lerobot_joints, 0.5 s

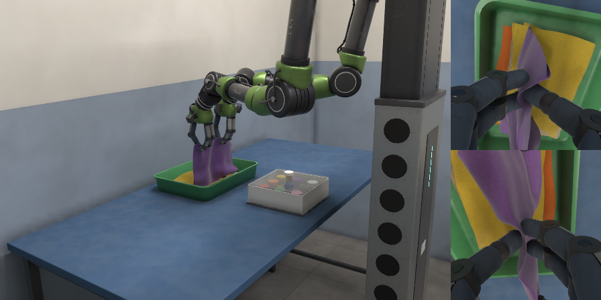R joints -23 5 92 -13 -55 -149, 544 -33 176, 6 14 -99, -100 4 -5, 0, tips 0 -10 147, 12 4 148, -12 6 148. L joints -20 3 94 -19 -58 -152, 543 91 176, 5 0 -100, 100 7 5, 0, tips 0 6 143, 12 -6 145, -12 -6 145. Torso joints 796. Base. Camera -417 1225 555, 58 -77 -26, -80 -59 -3
{"right_j1.pos": -22.7, "right_j2.pos": 4.6, "right_j3.pos": 92.4, "right_j4.pos": -13.1, "right_j5.pos": -55.2, "right_j6.pos": -148.8, "right_grip.pos": 0, "right_thumb_x.pos": 0.0, "right_thumb_y.pos": -10.3, "right_thumb_z.pos": 146.7, "right_index_x.pos": 11.5, "right_index_y.pos": 3.7, "right_index_z.pos": 147.6, "right_middle_x.pos": -11.5, "right_middle_y.pos": 6.5, "right_middle_z.pos": 148.4, "left_j1.pos": -19.6, "left_j2.pos": 3.2, "left_j3.pos": 94.4, "left_j4.pos": -18.5, "left_j5.pos": -58.3, "left_j6.pos": -152.1, "left_grip.pos": 0, "left_thumb_x.pos": 0.0, "left_thumb_y.pos": 6.0, "left_thumb_z.pos": 142.6, "left_index_x.pos": 11.5, "left_index_y.pos": -5.8, "left_index_z.pos": 144.8, "left_middle_x.pos": -11.5, "left_middle_y.pos": -5.8, "left_middle_z.pos": 144.7, "t1.pos": 795.9, "forward.pos": 0.0, "left.pos": 0.0, "turn_left.pos": 0.0}

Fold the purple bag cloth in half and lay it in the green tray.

{"right_j1.pos": -21.0, "right_j2.pos": 9.8, "right_j3.pos": 82.3, "right_j4.pos": -12.6, "right_j5.pos": -50.0, "right_j6.pos": -149.5, "right_grip.pos": 0, "right_thumb_x.pos": 0.0, "right_thumb_y.pos": 17.5, "right_thumb_z.pos": 130.9, "right_index_x.pos": 11.5, "right_index_y.pos": -17.5, "right_index_z.pos": 136.0, "right_middle_x.pos": -11.5, "right_middle_y.pos": -17.6, "right_middle_z.pos": 135.4, "left_j1.pos": -18.0, "left_j2.pos": 8.5, "left_j3.pos": 84.3, "left_j4.pos": -18.5, "left_j5.pos": -53.2, "left_j6.pos": -152.0, "left_grip.pos": 0, "left_thumb_x.pos": 0.0, "left_thumb_y.pos": -10.8, "left_thumb_z.pos": 132.9, "left_index_x.pos": 11.5, "left_index_y.pos": 8.8, "left_index_z.pos": 137.9, "left_middle_x.pos": -11.5, "left_middle_y.pos": 8.4, "left_middle_z.pos": 138.0, "t1.pos": 795.9, "forward.pos": -0.1, "left.pos": -0.1, "turn_left.pos": 0.0}
